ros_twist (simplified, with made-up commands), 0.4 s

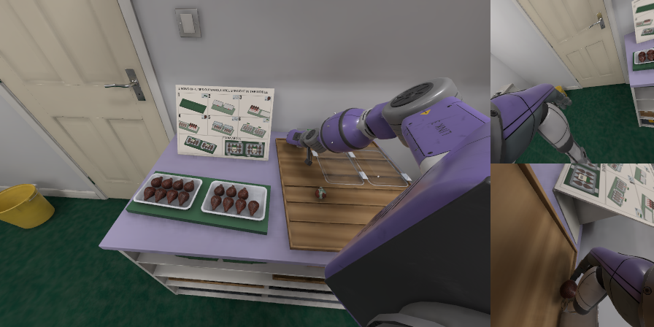R 566 -627 812, 24 -73 -64, 95 32 0, 21, tips 15 22 125, 15 72 126, 6 43 74, -10 40 66. L 349 471 1112, 0 0 -100, -100 0 0, 96, tips 15 12 123, 21 -106 124, 4 -106 125, -13 -107 122. Base. Head -34 42. Camera 166 -47 1284, 61 -42 -68, -56 -83 0

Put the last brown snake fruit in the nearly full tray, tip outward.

right_twist: {linear: {x: 0.000, y: 0.000, z: 0.000}, angular: {x: 0.00, y: 0.00, z: 0.00}}
right_gripper: {position: 0.004}
right_thumb: {thumb_x: 0.003, thumb_y: 0.012, thumb_z: -0.002}
right_index: {index_x: 0.003, index_y: -0.016, index_z: -0.002}
right_middle: {middle_x: 0.000, middle_y: 0.000, middle_z: 0.000}
right_ring: {ring_x: 0.000, ring_y: 0.000, ring_z: -0.003}
left_twist: {linear: {x: 0.000, y: 0.000, z: 0.000}, angular: {x: 0.00, y: 0.00, z: 0.00}}
left_gripper: {position: 0.096}
left_thumb: {thumb_x: 0.000, thumb_y: 0.000, thumb_z: 0.000}
left_index: {index_x: 0.000, index_y: 0.000, index_z: 0.000}
left_middle: {middle_x: 0.000, middle_y: 0.000, middle_z: 0.000}
left_ring: {ring_x: 0.000, ring_y: 0.000, ring_z: 0.000}
cmd_vel: {linear: {x: 0.000, y: 0.000}, angular: {z: 0.000}}
head: {pan: 0.00, tilt: 0.00}
